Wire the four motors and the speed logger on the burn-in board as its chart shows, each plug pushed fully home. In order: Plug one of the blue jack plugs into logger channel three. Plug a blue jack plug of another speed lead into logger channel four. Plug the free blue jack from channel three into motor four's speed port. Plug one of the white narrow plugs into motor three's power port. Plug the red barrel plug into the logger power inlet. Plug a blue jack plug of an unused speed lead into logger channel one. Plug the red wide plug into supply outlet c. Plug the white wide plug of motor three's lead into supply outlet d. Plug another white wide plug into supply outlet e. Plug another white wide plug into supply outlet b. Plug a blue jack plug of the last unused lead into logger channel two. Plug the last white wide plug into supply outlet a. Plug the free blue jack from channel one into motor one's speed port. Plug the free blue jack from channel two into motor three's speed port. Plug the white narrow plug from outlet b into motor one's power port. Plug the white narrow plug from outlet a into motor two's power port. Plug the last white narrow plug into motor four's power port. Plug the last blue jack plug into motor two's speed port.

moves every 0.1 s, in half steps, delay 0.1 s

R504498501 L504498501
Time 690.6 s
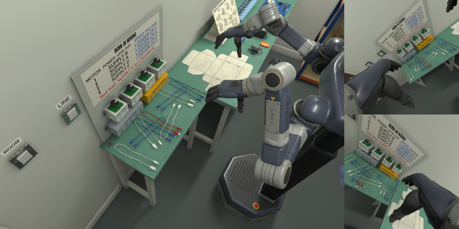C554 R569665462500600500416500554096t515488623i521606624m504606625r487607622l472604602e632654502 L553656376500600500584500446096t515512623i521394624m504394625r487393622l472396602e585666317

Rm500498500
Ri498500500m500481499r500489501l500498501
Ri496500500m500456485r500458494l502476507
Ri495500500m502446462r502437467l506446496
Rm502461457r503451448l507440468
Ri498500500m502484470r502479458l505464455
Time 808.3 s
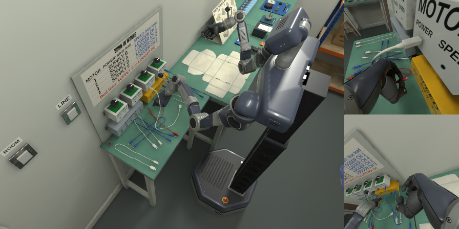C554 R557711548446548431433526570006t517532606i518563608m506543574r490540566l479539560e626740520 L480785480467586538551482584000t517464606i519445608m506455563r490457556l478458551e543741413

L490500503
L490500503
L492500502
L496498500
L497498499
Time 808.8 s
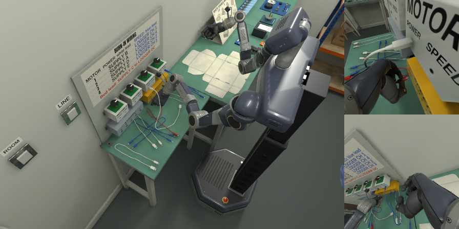C554 R557711548446548431433526570006t517532606i518563608m506543574r490540566l479539560e626740520 L477785482467586538551482584000t517464606i519445608m506455563r490457556l478458551e542740415

L496498500
hold
L497498499
L496498500
L498496501502498503500
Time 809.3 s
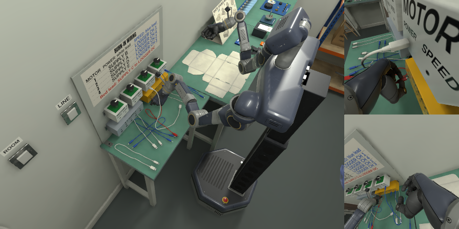C554 R557711548446548431433525570006t517532606i518563608m506543574r490540566l479539560e626740520 L476785483467586538551482584000t517464606i519445608m506455563r490457556l478458551e541739416

L500494500504498507500t501491496i502509495
L499492498505498509500t501490495i502510494
L498490497505498509500t502489494i503512492
Lt502487493i503513491
L499494498502500503500t502486493i503514491
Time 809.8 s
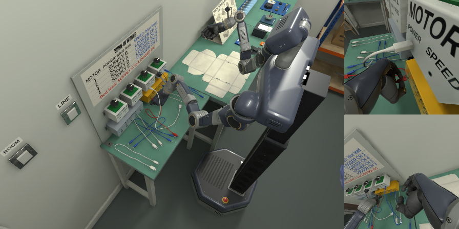C554 R556711548446548431433526570006t517532606i518563608m506543574r490540566l479539560e626740520 L476784483462583540550482585000t516464606i518444609m506455563r490457556l478458551e542740415

hold
L500496500i503514490
hold
hold
hold
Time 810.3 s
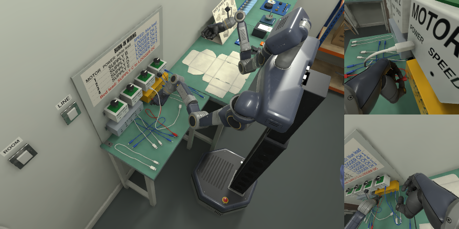C554 R557711548446548431433525570006t517532606i518563608m506543574r490540566l479539560e626740520 L476784482461583540550482585000t516464607i519444609m506455563r490457556l478458551e542741414

L498494501t504481488i504520485
L497494502t504477484i505523481
L495494503t505476483
L491496505i506524480
L490496506e486486508
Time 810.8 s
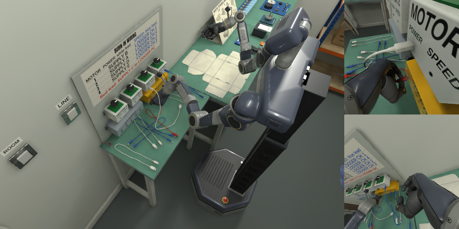C554 R557711548446548431433525570006t517532606i518563608m506543574r490540566l479539560e626740520 L476784483461583540550482585000t516463606i518444609m506455563r490457556l478458551e542740415

L488494507e486486508
L486494508
L484492509
L486492508
Li506524481
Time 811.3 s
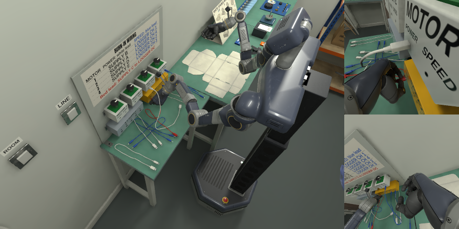C554 R557711548446548431433525570006t517532606i518563608m506543574r490540566l479539560e626740520 L475784483461583540550483585000t514463606i518444609m506455563r490457556l478458551e541739416

hold
hold
L486492508
L484490509
L483490510
L483490510
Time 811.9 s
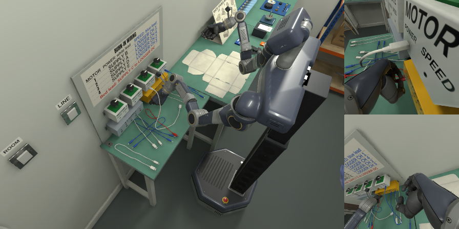C554 R557711548446548431433525570006t517532606i518563608m506543574r490540566l479539560e626740520 L475784484461583540550483585000t513462606i518444609m506455563r490457556l478458551e540738416

L483490510
hold
hold
hold
L486488508
hold
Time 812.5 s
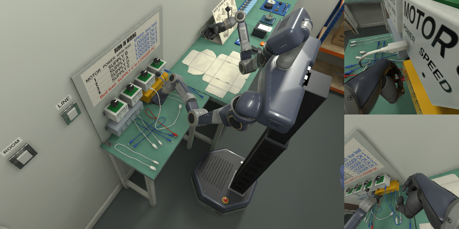C554 R557711548446548431433525570006t517532606i518563608m506543574r490540566l479539560e626739520 L474784484461583540550483585000t512462605i518444609m506455563r490457556l478458551e540738417

L487486510
L487484510
hold
L485482511
hold
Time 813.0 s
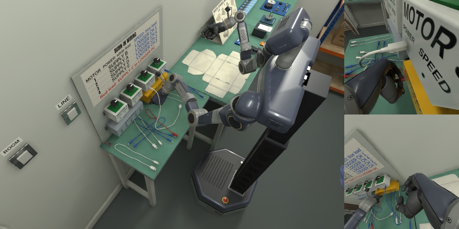C554 R557711548446548431433525570006t517532606i518563608m506543574r490540566l479539560e626740520 L474784484461583539549483585000t512462605i518444609m506455563r490457556l478458551e540738417

hold
hold
L485486511
L485490511
hold
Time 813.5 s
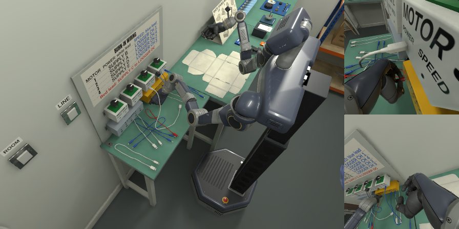C554 R557711548446548431433525570006t517532606i518563608m506543574r490540566l479539560e626740520 L474784484461583539549483585000t512462605i518444609m506455563r490457556l478458551e540738417

L486492508
L486494508
hold
L486496508
L486498508
hold
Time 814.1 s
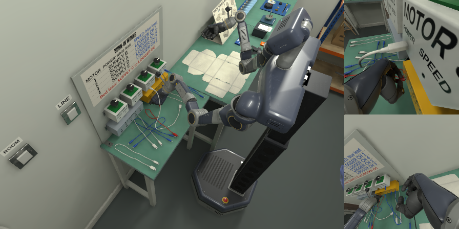C554 R557711548446548431433525570006t517532606i518563608m506543574r490540566l479539560e626739520 L474784484461583540550483585000t512462605i518444609m506455563r490457556l478458551e540738417

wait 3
L484494509
L485494511
L486494513
L488492514
L485490511
L484490509
L483492507
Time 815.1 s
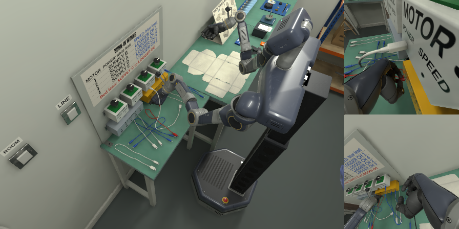C554 R557711548446548431433525570006t517532606i518563608m506543574r490540566l479539560e626740520 L474784484461583540550483585000t512462605i518444609m506455563r490457556l478458551e540738417

L482494506
L483496507
L485496511
L486494513
L488494514
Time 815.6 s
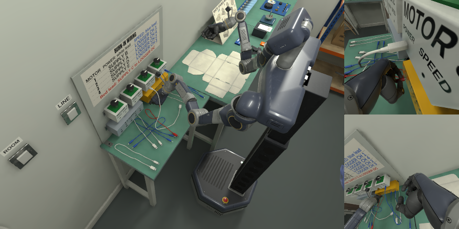C554 R557711548446548431433525570006t517532606i518563608m506543574r490540566l479539560e626739520 L474784484461583540550483585000t512462605i518444609m506455563r490457556l478458551e540738417

L486492513
L483492510
hold
hold
hold
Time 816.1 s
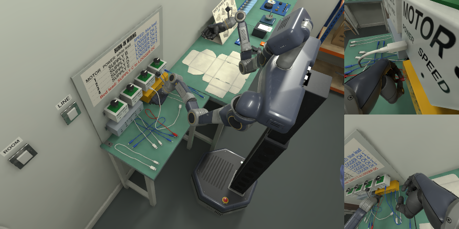C554 R557711548446548431433525570006t517532606i518563608m506543574r490540566l479539560e626740520 L474784484461583540550483585000t512462605i518444609m506455563r490457556l478458551e540738417

L493496504501502502500t507482490i504519487
L499498498500500500500t502494497i501507496
L501500497t500501500i500499500
Lt500502500i500498500
L504500495t500504500i500497500
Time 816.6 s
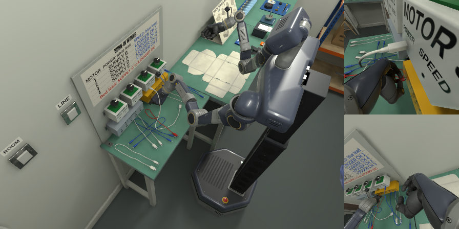C554 R556711548446548431433526570006t517532606i518563608m506543574r490540566l479539560e626739520 L474784484461583540549483585000t511463605i518443609m506455563r490457556l478458551e540738416

L509502492500502500500t500504501i500497500
L515504489t503507502i499494499m500501505r500502503l501502502
L518502487500502500500t504503501i499496499m500502507r500501503l500501503
L515502486t504500500m500501507r500502506l501502505
L512502488t503499500i500501500m500500506r500501504
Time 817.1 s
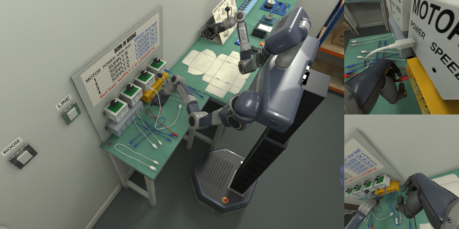C554 R557711548446548431433526570006t517532606i518563608m506543574r490540566l479539560e626740520 L477785482462583540551483584008t515469607i518436608m506457570r490459560l478460554e542741413

Lr500500502l500500502
Lt501500500r500500502l500500502
Lm500500501r500500502
L502498499r500500502
Lr500500502l500500502
Li500500499m500499501
